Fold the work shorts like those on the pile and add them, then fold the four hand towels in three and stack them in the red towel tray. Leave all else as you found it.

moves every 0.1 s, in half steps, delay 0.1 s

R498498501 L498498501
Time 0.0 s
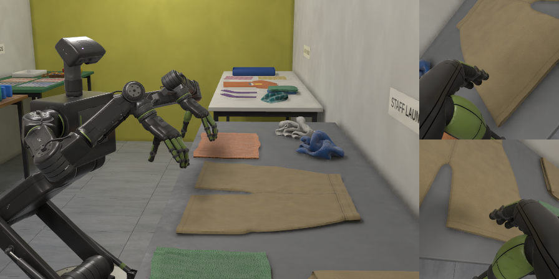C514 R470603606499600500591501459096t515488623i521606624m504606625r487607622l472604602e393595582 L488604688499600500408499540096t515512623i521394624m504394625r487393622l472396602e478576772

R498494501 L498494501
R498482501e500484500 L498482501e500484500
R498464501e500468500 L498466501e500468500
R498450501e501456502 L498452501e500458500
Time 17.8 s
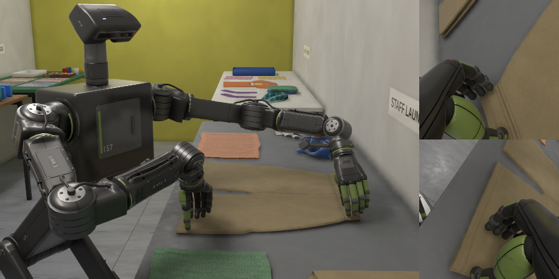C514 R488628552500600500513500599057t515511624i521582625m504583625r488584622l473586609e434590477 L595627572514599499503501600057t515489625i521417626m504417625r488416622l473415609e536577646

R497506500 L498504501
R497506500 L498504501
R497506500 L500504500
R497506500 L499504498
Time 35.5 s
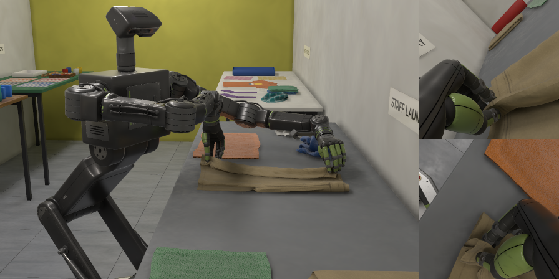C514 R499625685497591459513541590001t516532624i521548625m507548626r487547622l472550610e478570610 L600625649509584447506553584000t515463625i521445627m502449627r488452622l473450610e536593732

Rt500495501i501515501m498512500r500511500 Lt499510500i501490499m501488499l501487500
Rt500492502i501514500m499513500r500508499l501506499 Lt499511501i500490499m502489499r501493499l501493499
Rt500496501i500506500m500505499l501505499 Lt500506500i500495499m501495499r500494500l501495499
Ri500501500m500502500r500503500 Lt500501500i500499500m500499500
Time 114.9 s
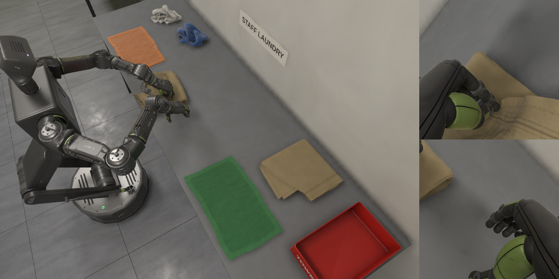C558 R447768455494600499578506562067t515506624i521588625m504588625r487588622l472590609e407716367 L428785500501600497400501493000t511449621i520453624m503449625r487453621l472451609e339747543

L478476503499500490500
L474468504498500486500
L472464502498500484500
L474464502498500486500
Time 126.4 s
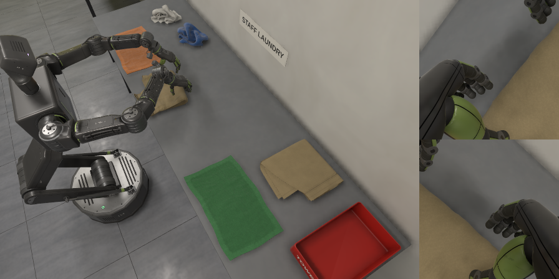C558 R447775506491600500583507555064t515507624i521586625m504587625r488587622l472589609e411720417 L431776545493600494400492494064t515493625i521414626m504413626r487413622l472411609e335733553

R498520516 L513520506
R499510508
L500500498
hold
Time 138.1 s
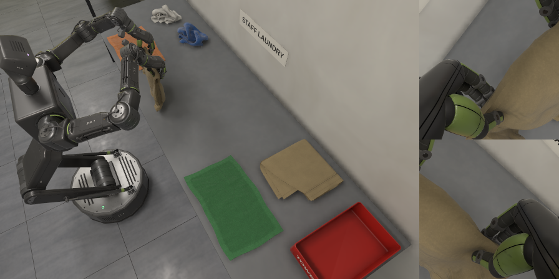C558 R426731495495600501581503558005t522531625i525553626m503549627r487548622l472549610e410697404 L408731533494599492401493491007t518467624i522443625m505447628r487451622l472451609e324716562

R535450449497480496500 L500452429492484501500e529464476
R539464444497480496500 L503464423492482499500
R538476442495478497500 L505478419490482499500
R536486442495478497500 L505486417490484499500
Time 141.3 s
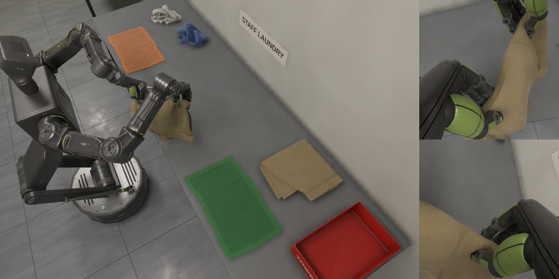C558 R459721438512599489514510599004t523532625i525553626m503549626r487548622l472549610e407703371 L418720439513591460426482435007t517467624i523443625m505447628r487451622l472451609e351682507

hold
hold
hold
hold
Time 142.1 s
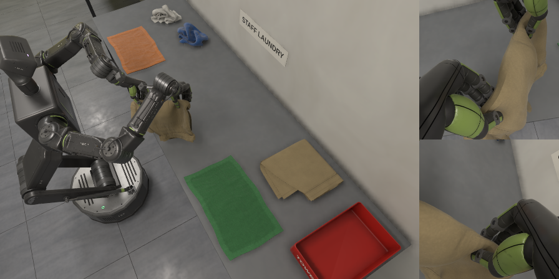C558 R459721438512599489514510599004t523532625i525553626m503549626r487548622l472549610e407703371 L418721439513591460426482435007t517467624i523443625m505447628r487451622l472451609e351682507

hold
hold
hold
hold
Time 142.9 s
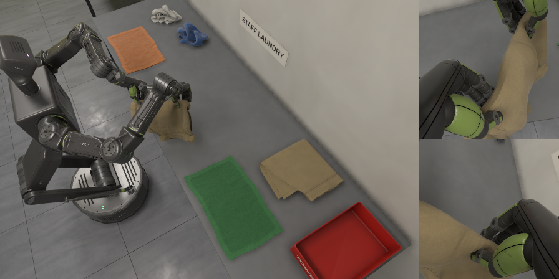C558 R459721438512599489514510599004t523532625i525553626m503549626r487548622l472549610e407703371 L418720439513591460426482435007t517467624i523443625m505447628r487451622l472451609e351682507

hold
hold
hold
hold
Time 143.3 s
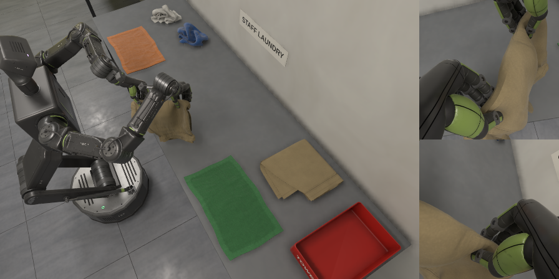C558 R459721438512599489514510599004t523532625i525553626m503549626r487548622l472549610e407703371 L418720439513591460426482435007t517467624i523443625m505447628r487451622l472451609e351682507

hold
Li497517493
hold
B500499500
B501496501
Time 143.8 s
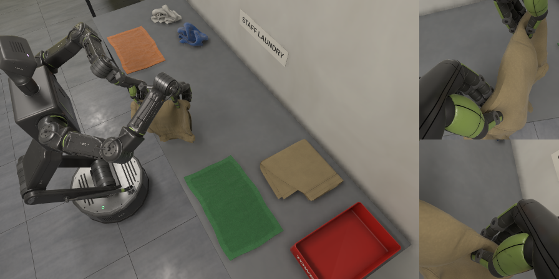C558 R459721438512599489514510599004t523532625i525553626m503549626r487548622l472549610e407703371 L418720439513591460426482435007t517466624i521442625m505447628r487451622l472451609e351682507

Lt502467485 B502490502
R498498498500498500500 B502484502
B503479503
L497498496 B504474504
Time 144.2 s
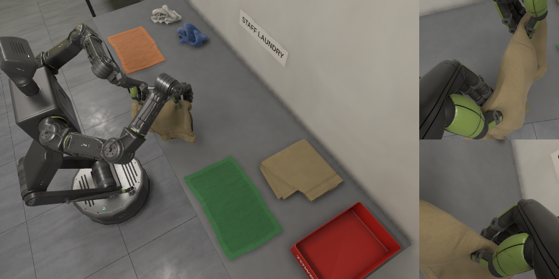C558 R462721435512599489512510599004t523532625i525553626m503549626r487548622l472549610e411704367 L421720436513591460426482435007t517466624i520442625m505447628r487451622l472451609e355682502

B505469505
B505464505
B506460506
B507456507
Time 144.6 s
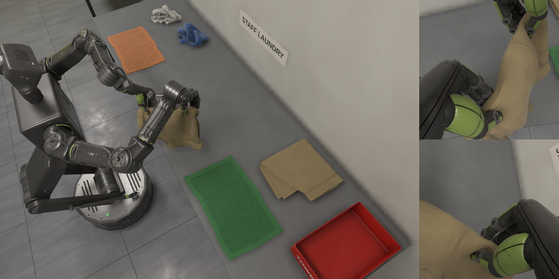C558 R471721425512599489511510599004t523532625i525553626m503549626r487548622l472549610e421704356 L430720426514591460427482434007t517466624i520442625m505447628r487451622l472451609e363682490

B507453507
B508449508
B509446508
B509444509
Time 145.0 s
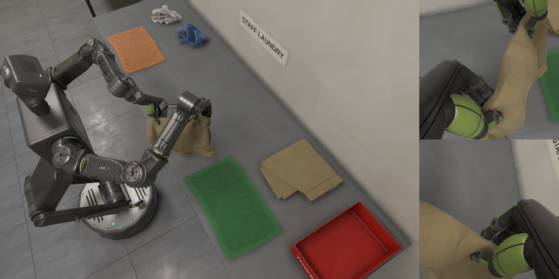C558 R484721412513599489509510599004t523532625i525553626m503549626r487548622l472549610e437704342 L443720411515591461429482432007t517466624i520442625m505447628r487451622l472451609e375682474

B509442509
B509440509
B509439509
B509440509
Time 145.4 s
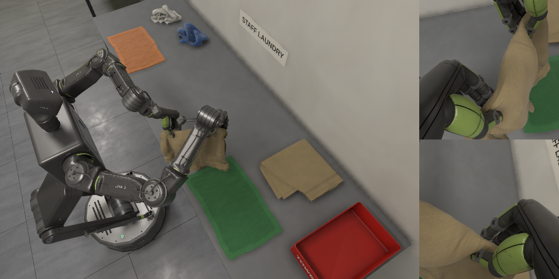C558 R500721396513599490506510599004t524532625i525553626m503549626r487548622l472549610e455704324 L460720395516591461430482430007t517466624i520442625m505447628r487451622l472451609e390682455

B510440509
B510440509
B509441509
B509443509
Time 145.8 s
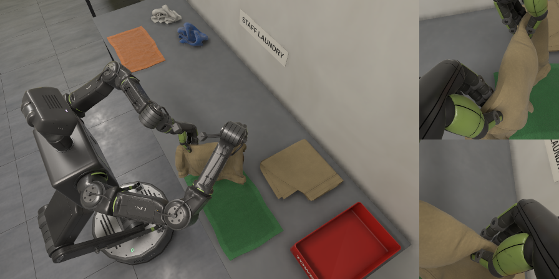C558 R516721383513599490503510599004t524532625i525553626m503549626r487548622l472549610e470703312 L475720380517591461432482429007t517466624i520442626m505447628r487451622l472451609e402682441

B508445509
B508448508
B508451507
B507454507
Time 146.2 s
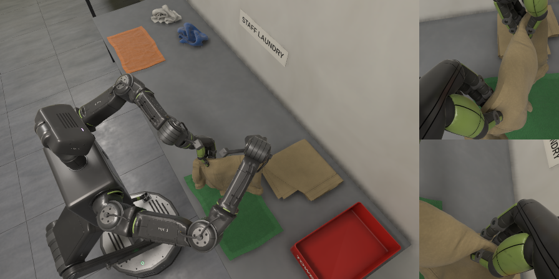C558 R534721367513599491501509600004t524532625i525553626m503549626r487548622l472549610e492703293 L493721363518591462434482427007t517466624i520442626m505447628r487451622l472451609e420682421

B506459507
R496496501 B506463506
B505466505
B504471504
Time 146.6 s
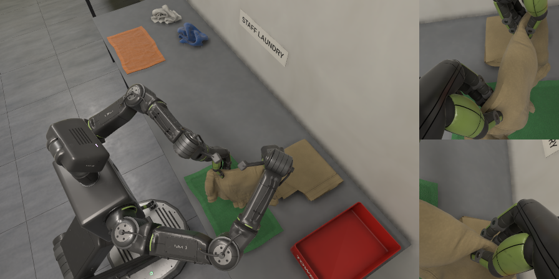C558 R546721357514599491499510600004t524532625i525553626m503549626r487548622l472549610e505703283 L505720353518591462436482426007t517466624i520442626m505447628r487451622l472451609e431682410

B504477503
B503482503
B502487502
B501493501
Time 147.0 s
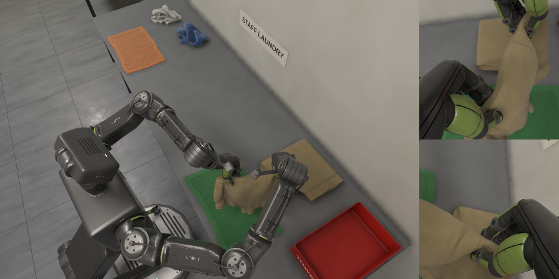C558 R552721352513599491498509600004t524532625i525553626m503549626r487548621l472549610e511703279 L512721347519591463436482425007t517466624i520442626m505447628r487451622l472451609e435682405

B501497501
B501494503
B502487507
B505479511
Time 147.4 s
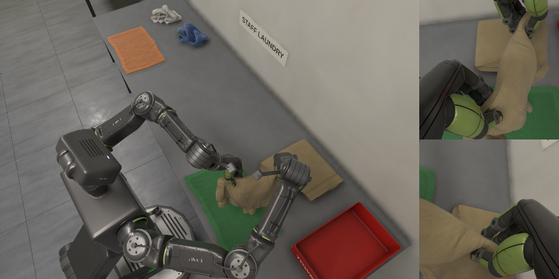C558 R554720352514599491497510599004t524532625i525553626m503549626r487548621l472549610e514703277 L513720347519591462437482424007t517466624i520442626m505447628r487451622l472451609e438682402

B507471514
B508464517
B509458520
B511453523
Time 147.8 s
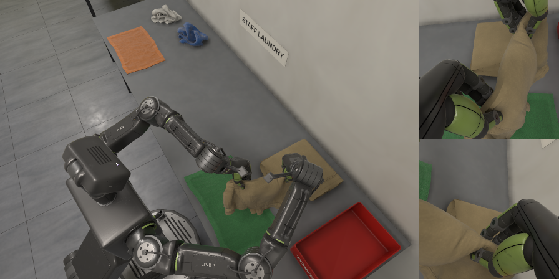C558 R563721350514599491493510599004t524532625i525553626m503548626r487548621l472549610e524704275 L522721343520591463440482422006t517466624i520442626m505447628r487451622l472451609e444682396

B512449525
B513446526
B514444527
B514443528
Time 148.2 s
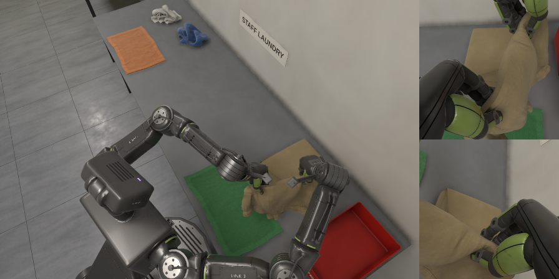C558 R580721348515599493485510598004t524532625i525553626m503548626r487548621l472549610e552704269 L540720338523591465447482417006t517466624i520442626m505447628r487451622l472451609e460682383

B513444528
B513445527
R492494501500500498500 B513447526
B512450525
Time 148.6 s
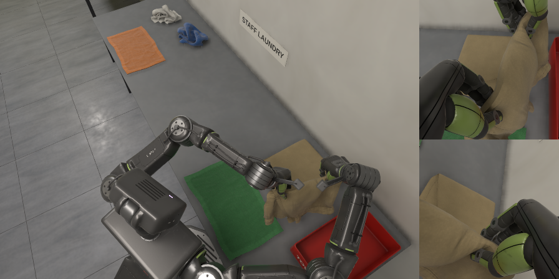C558 R598721348515599494477510597004t524532625i525553626m503548626r487548621l472549610e576703267 L559720334526591467454482413006t517466624i520442626m505447628r487451622l472451609e474682373

B511455523
B509460520
B508466516
B506473513
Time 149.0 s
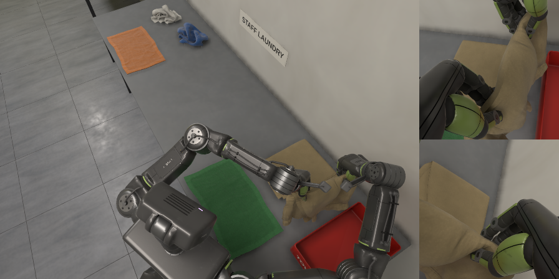C558 R612721349516599495470510595004t524532625i525553626m503548626r487548621l472549610e594703267 L574721333528591469460482410006t517466624i520442626m505447628r487451622l472451609e486682366

B504481509
B502488506
hold
hold
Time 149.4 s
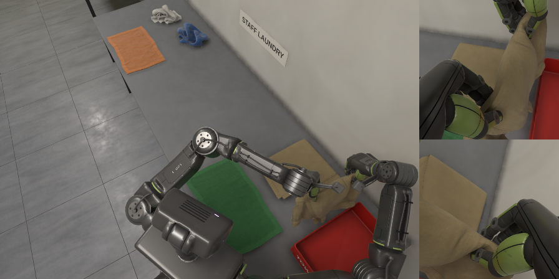C558 R617721349516599495468510594004t524532625i525553626m503548626r487548621l472549610e599703267 L580721332529591470462482409006t517466624i520442626m505447628r487451622l472451609e489682364

hold
hold
hold
hold
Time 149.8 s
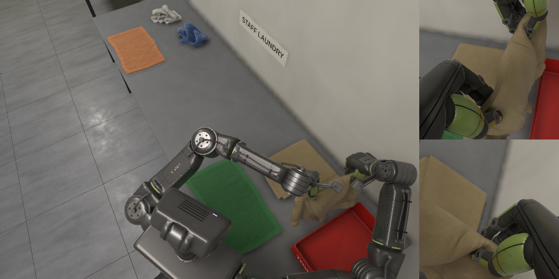C558 R616721349516599495468510594004t524532625i525553626m503548626r487548621l472549610e599703267 L579720332529591470462482409006t517466624i520442626m505447628r487451622l472451609e489682364

hold
hold
L494496501
hold
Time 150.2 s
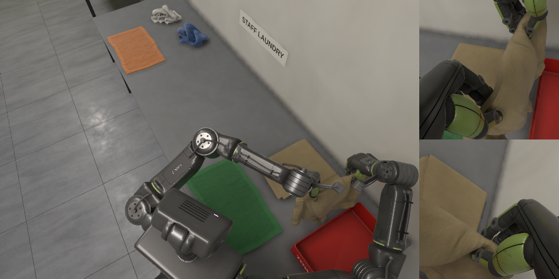C558 R617721349516599495468510594004t524532625i525553626m503548626r487548621l472549610e599704267 L579721332529591470462482409006t517466624i520442626m505447628r487451622l472451609e490682364

hold
hold
hold
hold
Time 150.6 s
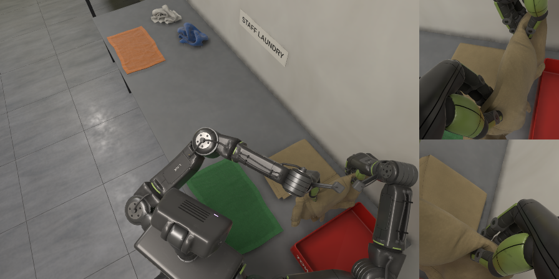C558 R617721349516599495468510594004t524532625i525553626m503548626r487548621l472549610e599703267 L579721332529591470462482409006t517466624i520442626m505447628r487451622l472451609e490682364

hold
hold
hold
hold
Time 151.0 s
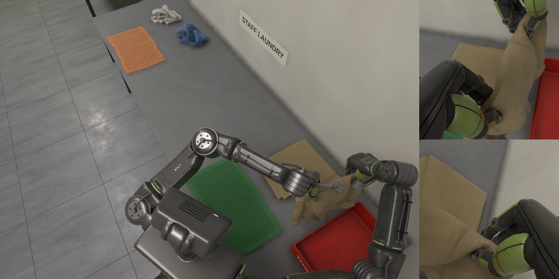C558 R617721349516599495468510594004t524532625i525553626m503548626r487548621l472549610e599703267 L579721332529591470462482409006t517466624i520442626m505447628r487451622l472451609e490682364

hold
hold
hold
hold
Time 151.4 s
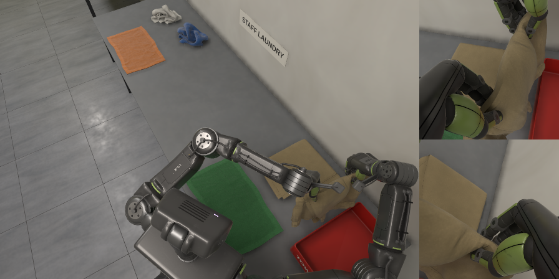C558 R617721349516599495468510594004t524532625i525553626m503548626r487548621l472549610e599703267 L579721332529591470462482409006t517466624i520442626m505447628r487451622l472451609e490682364

hold
hold
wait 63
B501500500
B507505501
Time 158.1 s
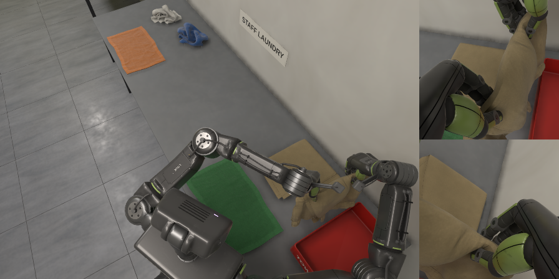C558 R617721349516599495468510594004t524532625i525553626m503548626r487548621l472549610e599703267 L579720332529591470462482409006t517466624i520442626m505447628r487451622l472451609e490682364

B518515501
B526523501
B526523501
B517515501
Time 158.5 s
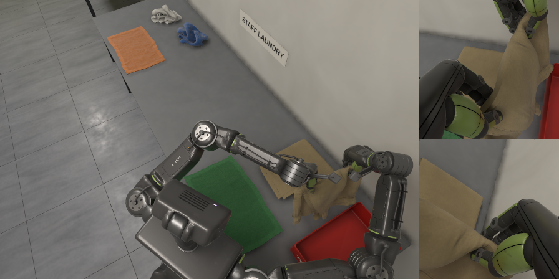C558 R615721363516599495468510594004t524532625i525553626m503548626r487547621l472549610e598703280 L578721346529591470462482409006t517466624i520442626m505447628r487451622l472451609e488682377

hold
hold
hold
hold
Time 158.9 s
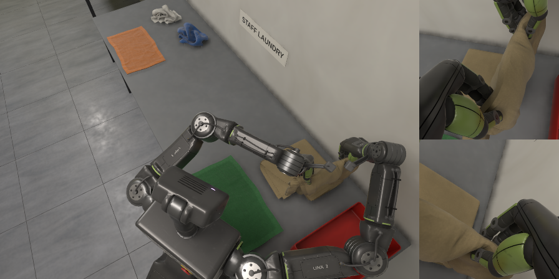C558 R615720362516599496468509594004t524532625i525553626m503548626r487547621l472549610e598704280 L578720345529591470462483409006t517466624i520442626m504447628r487451622l472451609e488682377

hold
hold
hold
hold
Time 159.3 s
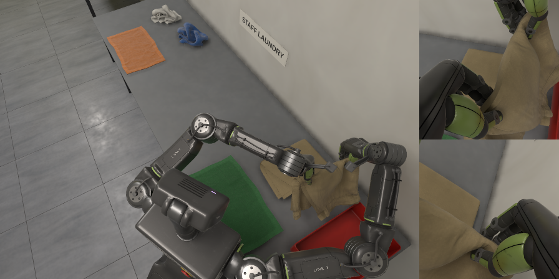C558 R615721365516599495468510594004t524532625i525553626m503548626r487547621l472549610e598703282 L578721348529591470462482409006t517466624i520442626m504447628r487451622l472451609e488682378

hold
hold
L496498503
hold
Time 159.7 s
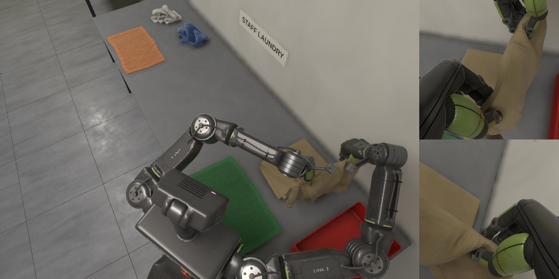C558 R615721363516599495468510594004t524532625i525553626m503548626r487547621l472549610e598703281 L578721346529591470462482409006t517466624i520442626m504447628r487451622l472451609e488682378

R496498503
hold
R498498500 L498498498
R501504504 L500504502
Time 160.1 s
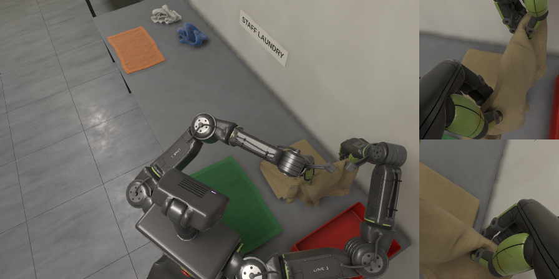C558 R615721364516599495468510594004t524532625i525553626m503548626r487547621l472549610e598704281 L578721347529591470462482409006t517466624i520442626m504447628r487451622l472451609e488682378

R503512510 L505512507498498500500e503500495
R506514515498498498500 L506516511
R506514515 L506514513498498500500
R506516515 L506516513498496500500
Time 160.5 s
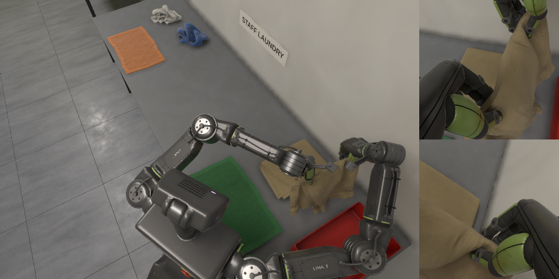C558 R617724367517598494467511594004t524532625i525553626m503548626r487547621l472549610e598704284 L580724349529591469464481409006t517466624i520442626m504447628r487451622l472451609e489683378

R506518517500500498500 L508518513
R506518517499498496500 L506520513498498500500
R506520517 L504520516498498500500
R505522520 L504522518498496498500
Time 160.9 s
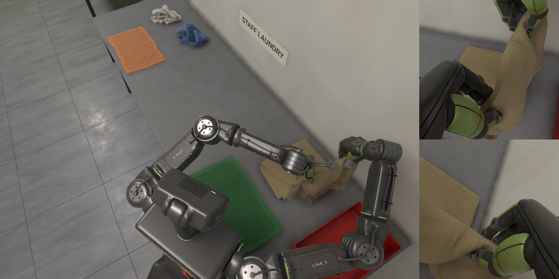C558 R619729371518598494466512593004t524532625i525553626m503548626r487547621l472549610e598706287 L582729352529590469465479408006t517466624i520442626m504447628r487451622l472451609e490687379

R501522520498498498500 L502524518498496500500
R499524520 L498526516498496500500
R495526521498498498500 L496526517498496500500
R491528521 L492528517498496500500
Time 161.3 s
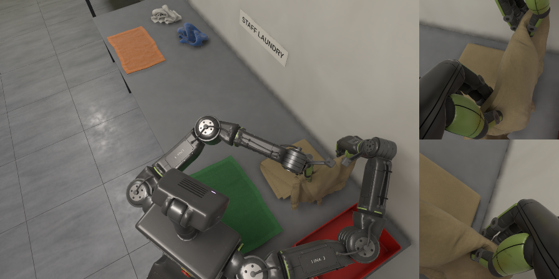C558 R620735375519598493465513593004t524532625i525553626m503548626r487547621l472549610e597708291 L583736356530590468468478408006t517466624i520442626m504447628r487451622l472451609e490690381

R487530520499500496500 L486530518498496500500
R485532522499498496500 L485532520498496500500e489514520
R483532525 L483534523498496500500
R484534527 L484536527496496501500
